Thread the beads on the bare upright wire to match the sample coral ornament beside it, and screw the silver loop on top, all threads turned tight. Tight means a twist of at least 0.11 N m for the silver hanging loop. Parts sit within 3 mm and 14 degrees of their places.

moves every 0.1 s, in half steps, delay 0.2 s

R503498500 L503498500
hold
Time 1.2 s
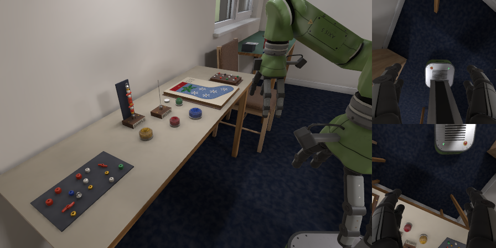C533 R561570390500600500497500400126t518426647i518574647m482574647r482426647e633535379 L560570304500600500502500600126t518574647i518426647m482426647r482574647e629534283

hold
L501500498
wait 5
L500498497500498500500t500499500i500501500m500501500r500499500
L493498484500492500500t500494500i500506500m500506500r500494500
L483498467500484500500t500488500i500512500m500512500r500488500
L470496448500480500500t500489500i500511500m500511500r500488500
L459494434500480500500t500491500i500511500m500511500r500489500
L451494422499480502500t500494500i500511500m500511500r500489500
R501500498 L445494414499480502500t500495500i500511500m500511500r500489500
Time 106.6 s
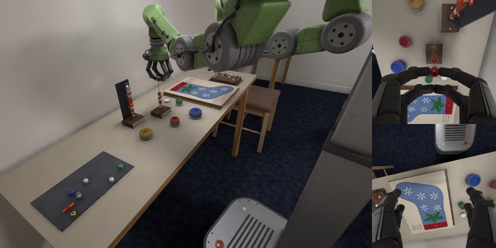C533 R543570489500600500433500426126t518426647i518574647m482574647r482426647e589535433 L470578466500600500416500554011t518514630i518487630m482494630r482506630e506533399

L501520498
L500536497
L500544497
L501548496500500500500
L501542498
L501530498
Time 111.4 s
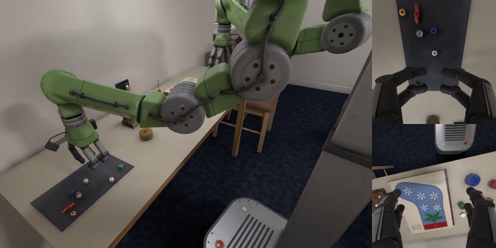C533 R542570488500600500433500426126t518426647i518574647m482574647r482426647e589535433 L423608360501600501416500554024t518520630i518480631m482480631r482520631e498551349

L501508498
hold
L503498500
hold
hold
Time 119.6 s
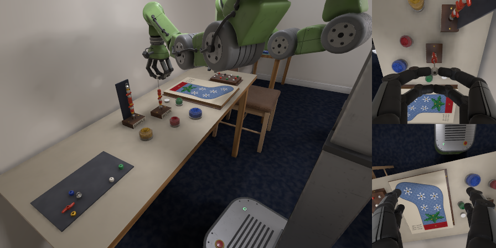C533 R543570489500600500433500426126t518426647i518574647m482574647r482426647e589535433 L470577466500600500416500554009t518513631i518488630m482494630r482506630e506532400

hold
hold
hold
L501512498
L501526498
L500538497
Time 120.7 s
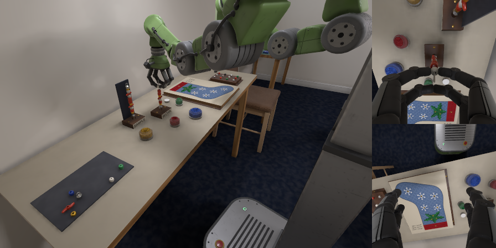C533 R543570489500600500433500426126t518426647i518574647m482574647r482426647e589535433 L470588466500600500416500554009t518513631i518488630m482494630r482506630e507537398

Lt500502500m500499500r500501500
Lt500502500i500498500m500498500r500502500
Lt500502500i500498500m500498500r500502500
Lt500505500i500494500m500493500r500507500
Lt500504500i500495500m500491501r500510501
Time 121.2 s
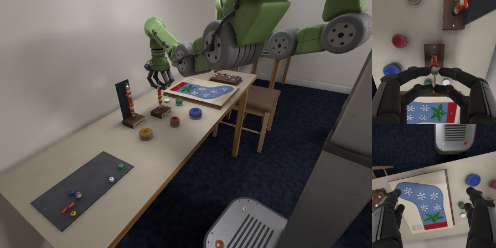C533 R543570489500600500433500426126t518426647i518574647m482574647r482426647e589535433 L470589466500600500416500554014t518516631i518486631m482492630r482508630e507537399

Lt500501500i500497500m500492501
hold
hold
Lm500499500
hold
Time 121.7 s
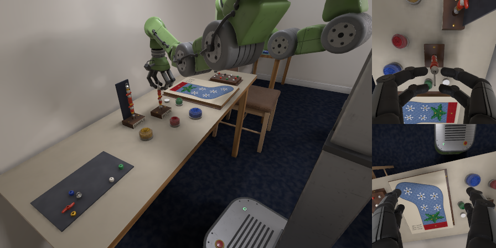C533 R543570489500600500433500426126t518426647i518574647m482574647r482426647e589535433 L470589466500600500416500554021t518518631i518481631m482482631r482518631e507537399

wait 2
L501488496
L501476496
L500464497
L500454497500498500500
L498446490500484500500
L494446482500470500500
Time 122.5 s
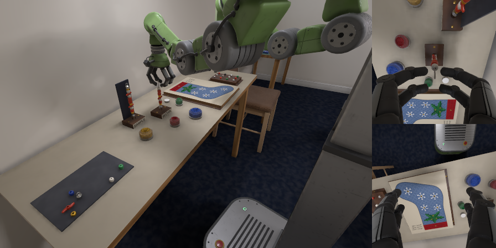C533 R543570489500600500433500426126t518426647i518574647m482574647r482426647e589535433 L470584466500600500416500554021t518518631i518481631m482482631r482518631e507536399

L487462466500462500500
L482482448498460499500
L477492438498460499500
L477496438500460500500
L478498439500460500500
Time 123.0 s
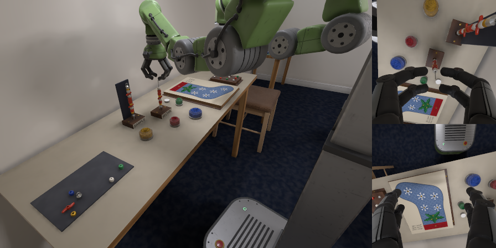C533 R543570489500600500433500426126t518426647i518574647m482574647r482426647e589535433 L466574456500600500403500525021t518518631i518481631m482482631r482518631e505535394

L478498439498460499500
L477498441498462499500
L477500441498462499500
L478500439500460500500
L478500439500460500500
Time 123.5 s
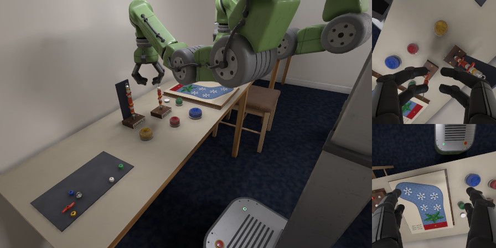C533 R543570488500600500433500426126t518426647i518574647m482574647r482426647e589535433 L461574443500600501400500493021t518518631i518481631m482482631r482518631e505538386

L478504439497460500500
L477506441497460500500
L478508442500462500500
L478506442500462500500
L480508441500460500500
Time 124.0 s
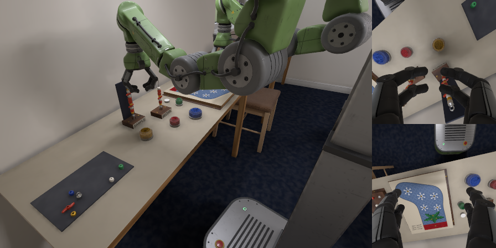C533 R543570488500600500433500426126t518426647i518574647m482574647r482426647e589535433 L455575427500600500409500458021t518518631i518481631m482482631r482518631e505541377

L480510441500460500500
L478514442498460499500
L478514442498462499500
L478516442499462502500
L478516442499460502500
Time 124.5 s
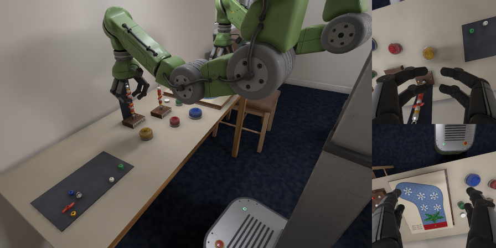C533 R543570488500600500433500426126t518426647i518574647m482574647r482426647e589535433 L448579411500600500433501426021t518518631i518481631m482482631r482518631e505544367

L480518443500460500500
L480518443500460500500
L480518443500460500500
L480518443500460500500
L480518443500462500500
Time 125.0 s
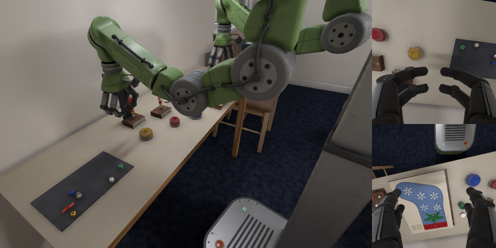C533 R543570488500600500433500426126t518426647i518574647m482574647r482426647e589535433 L442583396500600501463501407021t518518631i518481631m482482631r482518631e505549361

L479518445497462500500
L479518445497460500500
L480518443499460502500
L480518443500460500500
L480516443500460500500
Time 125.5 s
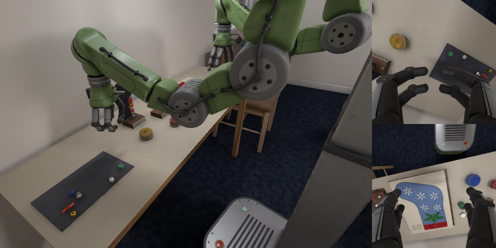C533 R543570488500600500433500426126t518426647i518574647m482574647r482426647e589535433 L437588384500600500495500400021t518518631i518481631m482482631r482518631e504553357

L480518443500460500500
L480518443499462502500
L480518443499462502500
L482518445500460500500
L480516446500460500500
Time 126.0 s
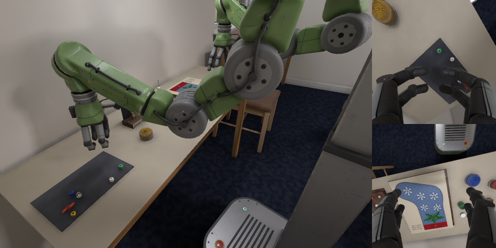C533 R543570488500600500433500426126t518426647i518574647m482574647r482426647e589535433 L431594367500600500533500406021t518518631i518481631m482482631r482518631e502557351

L479516445499462502500
L480518443499462502500
L482518445500460500500
L482516445500460500500
L480516443499460502500
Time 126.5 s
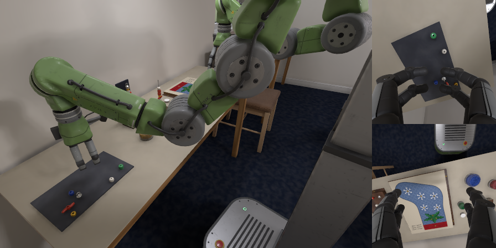C533 R543570488500600500433500426126t518426647i518574647m482574647r482426647e589535433 L425599353501600500564500423021t518518631i518481631m482482631r482518631e498559347

L480518443499460502500
L480518446499462502500
L480518446499462502500
L482518445500460500500
L482518448500460500500
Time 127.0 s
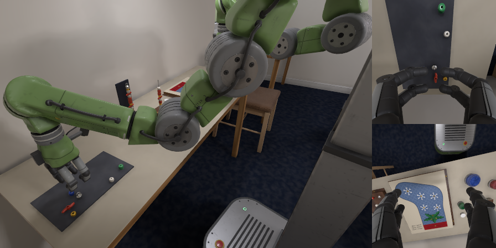C533 R543570488500600500433500426126t518426647i518574647m482574647r482426647e589535433 L419604339500600500587500451021t518518631i518481631m482482631r482518631e494558342

L483518452499460502500
L489522464499462502500
L494522476500464503500
L499516489500476503500
L501510496
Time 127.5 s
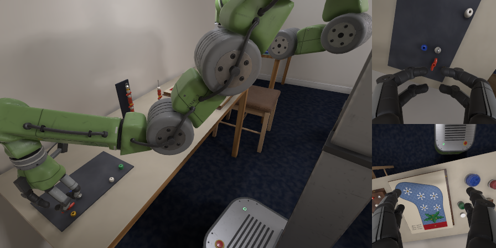C533 R542570488500600500433500426126t518426647i518574647m482574647r482426647e589535433 L415609328501600500598499481021t518518631i518481631m482482631r482518631e491556338

hold
Le497480500
Le497480500
Le497480500
Le497480500
Le497480500
hold
L504498501
Le499482502
L503496503
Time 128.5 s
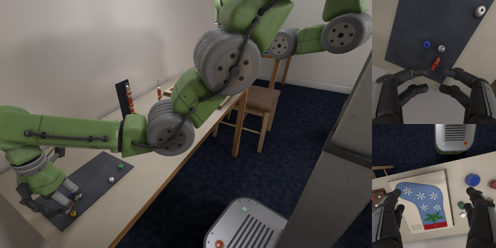C533 R542570488500600500433500426126t518426647i518574647m482574647r482426647e589535433 L415612327500600500599500488021t518518631i518481631m482482631r482518631e491556338

hold
L503498500
L504506498
L504516498
L504528498
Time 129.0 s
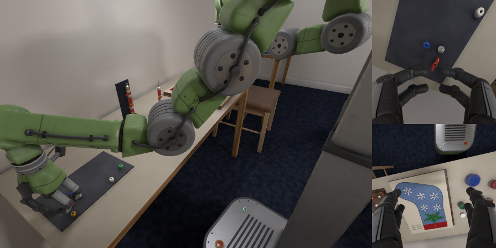C533 R542570488500600500433500426126t518426647i518574647m482574647r482426647e589535433 L415611328500600500599500488021t518518631i518481631m482482631r482518631e492557338

L504540498
L506540500
L503526500500500500500
L503512500
hold
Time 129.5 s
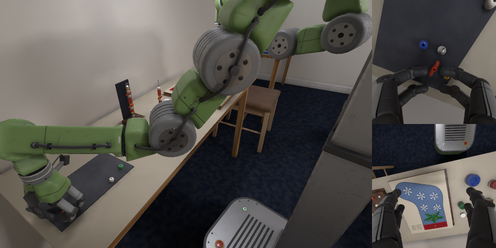C533 R542570488500600500433500426126t518426647i518574647m482574647r482426647e589535433 L415619327500600500599500488021t518518631i518481631m482482631r482518631e492557338

hold
Lt500497500i500503500m500503500r500497500
Lt500495500i500505500m500505500r500495500
Lt500495500i500505500m500505500r500495500
Lt500496500i500505500m500505500r500495500
Lt500497500i500505500m500505500r500495500
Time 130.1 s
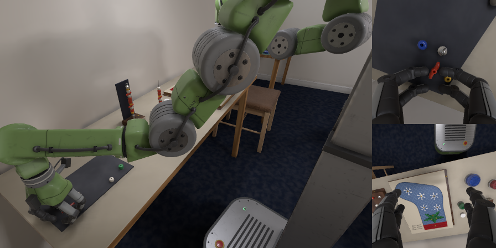C533 R543570488500600500433500426126t518426647i518574647m482574647r482426647e589535433 L416621327500600500599500488016t518516631i518483631m482484631r482516631e492557338

Lt500497500i500505500m500505500r500495500
Lt500502500i500500499m500505500r500495500
Li500499500m500505500r500495500
Lt500499499i500503499m500501499r500499499
Lt500495498i500508497m500504497r500496497
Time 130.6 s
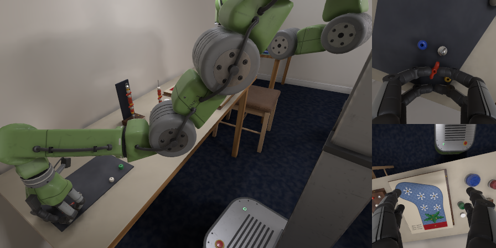C533 R543570488500600500433500426126t518426647i518574647m482574647r482426647e589535433 L416621327500600500599500488009t518513631i518488631m482492631r482508631e492557338

Lt500492496i500512494m500508494r500492494
Lt500492496i500512494m500510494r500490494
Lt500492496
hold
hold
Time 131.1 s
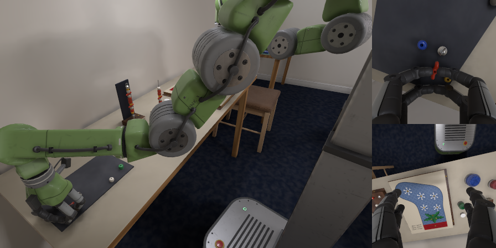C533 R542570488500600500433500426126t518426647i518574647m482574647r482426647e589535433 L416621327500600500599500488005t518511630i518490630m482494629r482506629e492557338

L502480501
L503460503500502500500
L507438511500516500500
L513428524500530500500
L524436555500536500500
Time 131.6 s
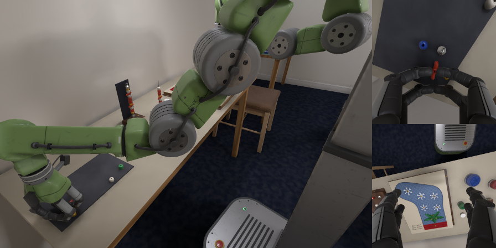C533 R542570488500600500433500426126t518426647i518574647m482574647r482426647e589535433 L416616328500600500599500486004t518511630i518490631m482494629r482506629e492557338

L536456584500538500500
L543470600498538499500
L545474604498538499500
L545476604501540498500
L546476603501540498500
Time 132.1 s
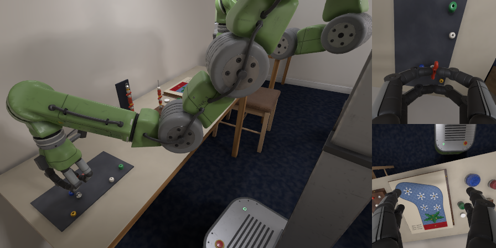C533 R543570488500600500433500426126t518426647i518574647m482574647r482426647e589535433 L422604343499600500591501459004t518511630i518490631m482494629r482506629e498559343

L546476603501538498500
L546476603501538498500
L545478601501538498500
L545478601500538500500
L543476603500538500500
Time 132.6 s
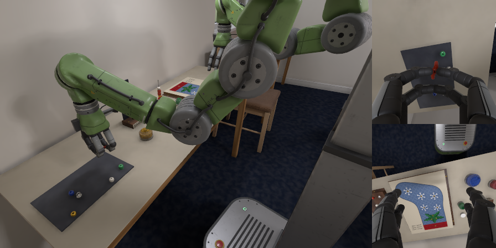C533 R543570488500600500433500426126t518426647i518574647m482574647r482426647e589535433 L434598370500600500571500430004t518511630i518490631m482494629r482506629e504561352

L545476601501538498500
L543476600501538498500
L543476600501538498500
L542474602501538498500
L540472600503538500500
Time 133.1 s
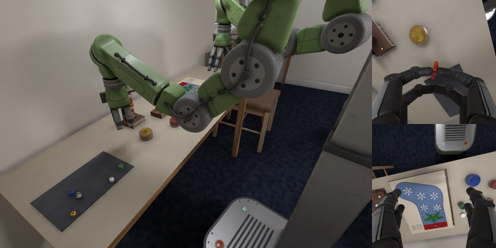C533 R543570488500600500433500426126t518426647i518574647m482574647r482426647e589535433 L445592397500600499544499410004t518511630i518490631m482494629r482506629e507558361

L538470601503538500500
L535468601501538498500
L531464603500538500500
L528462603502538501500
L526460601503538500500
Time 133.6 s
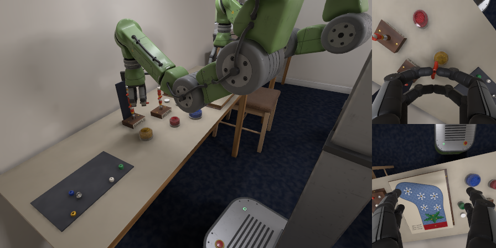C533 R543570488500600500433500426126t518426647i518574647m482574647r482426647e589535433 L455586423500600499510499401005t518511630i518490631m482494629r482506629e506550373

L523458599503538500500i500512493
L520462596503538500500
L520470591502538501500
L517482578502538501500
L515494560503534500500
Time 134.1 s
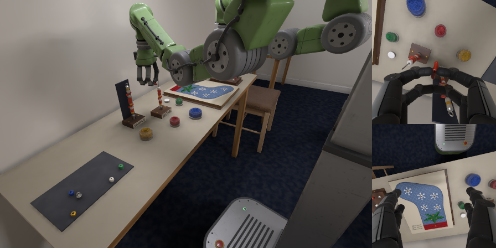C533 R543570488500600500433500426126t518426647i518574647m482574647r482426647e589535433 L461575453500600499473500404005t518511630i518490631m482494629r482506629e502537395

L507504535503522500500
L503510515
L500506503
hold
Le503468497
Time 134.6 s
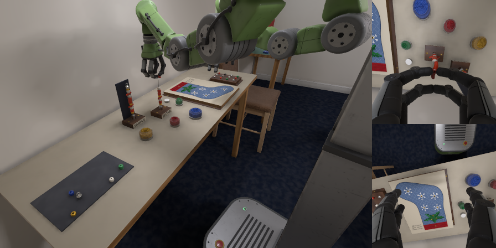C533 R543570489500600500433500426126t518426647i518574647m482574647r482426647e589535433 L464575465500600500454500411005t518511630i518490631m482494629r482506629e502534401

Le503468497
hold
hold
L500500494
L498500493
hold
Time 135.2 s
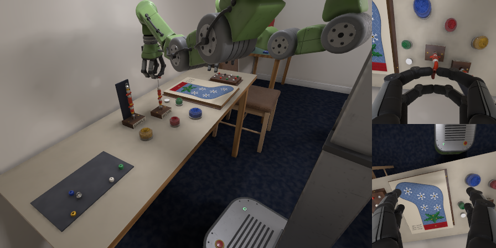C533 R543570489500600500433500426126t518426647i518574647m482574647r482426647e589535433 L464575465500600500454500411005t518511630i518490631m482494629r482506629e502534401

hold
hold
L501502498
L501504498
L503506497
L503506497
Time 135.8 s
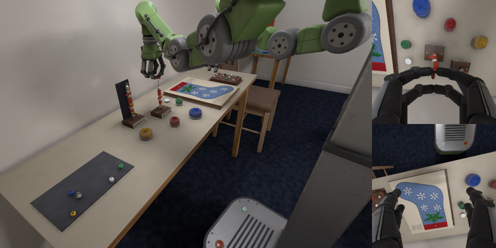C533 R543570488500600500433500426126t518426647i518574647m482574647r482426647e589535433 L463576464500600500454500411005t518511630i518490631m482494629r482506629e502534401

L501508496
L500508497
hold
hold
hold
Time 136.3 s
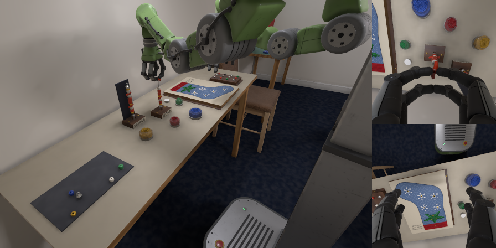C533 R543570488500600500433500426126t518426647i518574647m482574647r482426647e589535433 L463578464500600500454500411005t518511630i518490631m482494629r482506629e502535400

L503508497
L503518497
L500528497
L500530497
L501524496
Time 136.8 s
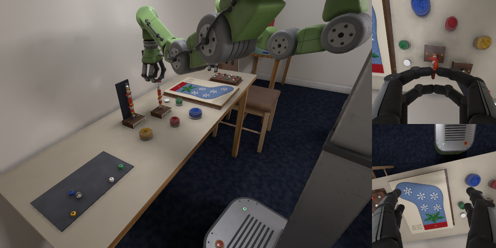C533 R543570488500600500433500426126t518426647i518574647m482574647r482426647e589535433 L464581464500600500454500411005t518511630i518490631m482494629r482506629e503536400

L503514497t500495497i500509494m500507496r500493496
L501506498500500500500t500498499i500503498m500503499r500497499
Lt500501500i500499500m500499500r500501500
L500498497t500502500
Lt500502500i500498500m500498500r500502500
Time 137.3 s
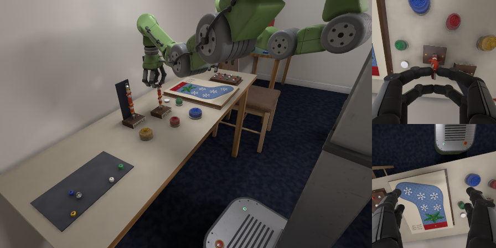C533 R543570488500600500433500426126t518426647i518574647m482574647r482426647e589535433 L463586465500600500454500411005t518511630i518490631m482494629r482506629e503538399

Lt500503500i500497500m500498500r500502500
Lt500505500i500494500m500493500r500507500
Lt500507500i500492500m500489501r500511501
Lt500505500m500490501r500510501
hold
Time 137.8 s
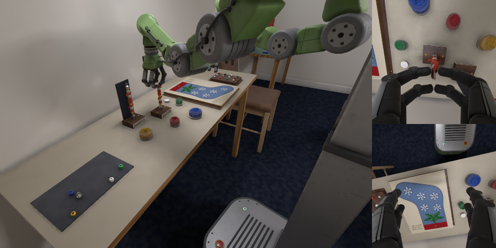C533 R543570489500600500433500426126t518426647i518574647m482574647r482426647e589535433 L463586464500600500454500411013t518515631i518486631m482490630r482510630e503538399

Lr500503500
hold
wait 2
L501488498
L503474497500502500500
L501458496500516500500
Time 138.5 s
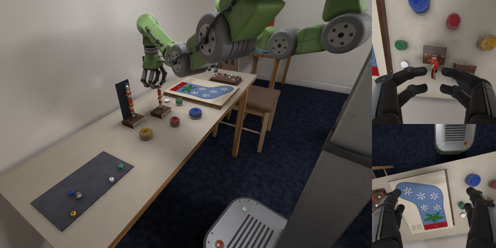C533 R543570489500600500433500426126t518426647i518574647m482574647r482426647e589535433 L463586464500600500454500411024t518520631i518480631m482480631r482520630e503538399

L501452490500530500500
L501458472500538500500
L500472450500538500500
L501488435500538500500
L502502430498538499500
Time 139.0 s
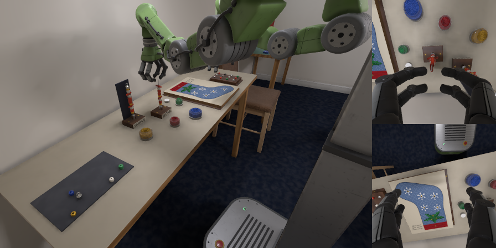C533 R543570489500600500433500426126t518426647i518574647m482574647r482426647e589535433 L463576461500600500436500423024t518520631i518480631m482480631r482520630e503537397

L501512428498538499500
L500516429498540499500
L499518431499540502500
L498520432499538502500
L495522432498538499500
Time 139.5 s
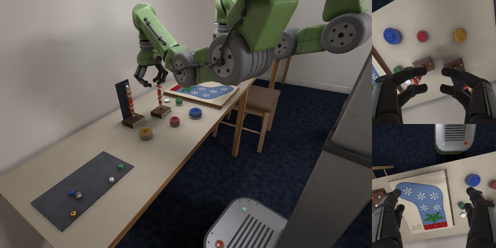C533 R543570488500600500433500426126t518426647i518574647m482574647r482426647e589535433 L463578444500600501414500449024t518520631i518480631m482480631r482520630e507542383

L493520434498538499500
L492522433497538500500
L490522431499538502500
L489520433500538500500
L488520434500538500500
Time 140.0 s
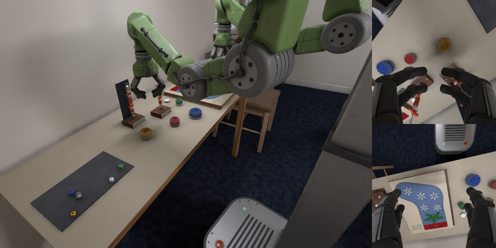C533 R543570488500600500433500426126t518426647i518574647m482574647r482426647e589535433 L462583428500600500402500478024t518520631i518480631m482480631r482520630e510546373

L486520436498538499500
L485522435497538500500
L485522435499538502500
L485522435500538500500
L484520436500538500500
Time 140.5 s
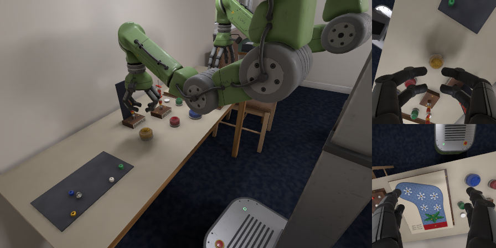C533 R543570488500600500433500426126t518426647i518574647m482574647r482426647e589535433 L458589409500600500401500516024t518520631i518480631m482480631r482520630e515549361

L484520436499538502500
L484522436499538502500
L484522436500538500500
L484520436500538500500
L485520435500538500500
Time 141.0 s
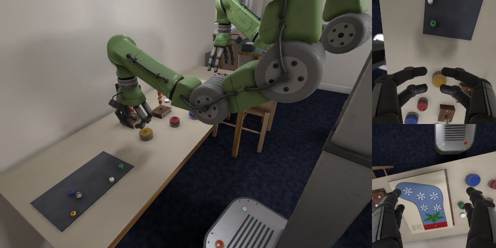C533 R543570488500600500433500426126t518426647i518574647m482574647r482426647e589535433 L453595393500600500413500549024t518520631i518480631m482480631r482520630e518550354

L485522435499538502500
L484522436499538502500
L484520436499538502500
L484520436499538502500
L484520436500540500500
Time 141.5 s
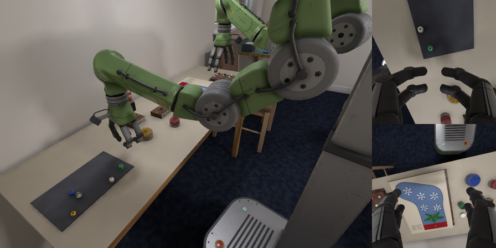C533 R543570488500600500433500426126t518426647i518574647m482574647r482426647e589535433 L449600378500600500432500573024t518520631i518480631m482480631r482520630e520551350

L486522436500538500500
L485524440499538502500
L487526447499538502500
L491528461499538502500
L497528476500536500500
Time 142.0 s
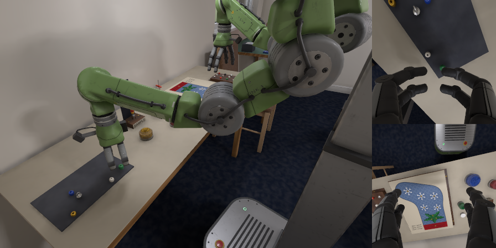C533 R543570488500600500433500426126t518426647i518574647m482574647r482426647e589535433 L444607361500600500464500593024t518520631i518480631m482480631r482520630e520551347

L499522489500522500500
L498512496
L501506498499502502500
hold
hold
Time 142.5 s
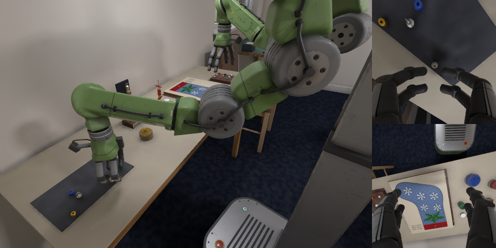C533 R543570488500600500433500426126t518426647i518574647m482574647r482426647e589535433 L443613356500600500484500599024t518520631i518480631m482480631r482520630e519552346

hold
hold
hold
L502498501
L503498503
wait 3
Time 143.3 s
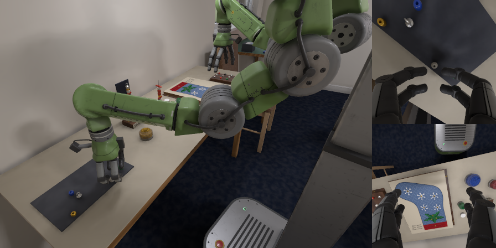C533 R543570488500600500433500426126t518426647i518574647m482574647r482426647e589535433 L443613356500600500484500599024t518520631i518480631m482480631r482520630e520552346

L501510498
L503522500
L503532500
L502536501
L501528498
L501516498
